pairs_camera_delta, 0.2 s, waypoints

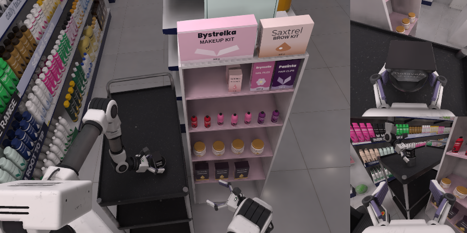R 167 329 1203, -79 -26 55, 56 -67 49, 96. L -80 239 1399, 80 9 59, 38 68 -62, 79. Camera 2107, -10 -64 -76

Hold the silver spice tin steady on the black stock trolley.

R: position x=+0 y=+0 z=+0 | L: position x=-18 y=-15 z=+19 rotation rx=-0.4 ry=-1.9 rz=-2.3 grip=-9
